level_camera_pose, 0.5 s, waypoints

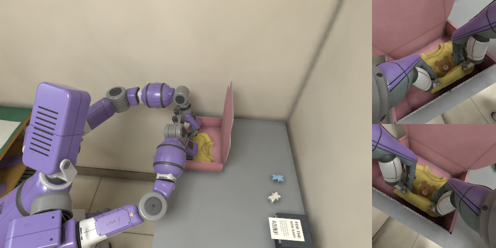R 0 958 684, -33 92 21, 94 34 -1, 0, tips 18 44 123, 23 59 126, 5 56 125, -13 51 122. L 10 956 780, -37 92 -14, -92 -34 17, 0, tips 19 -43 123, 21 -58 127, 6 -55 126, -12 -48 122. Base. Camera 1002, 1 74 67, 100 -1 0
R500739421467592521594534499000t500500500i500500500m500500500r500500500 L503739445463592486408466517000t500500500i500500500m500500500r500500500 B500500500

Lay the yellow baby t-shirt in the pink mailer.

R501740421t503533480i496473487m500488494 L504740445465593486407467517000t502465479i498528486m499514493
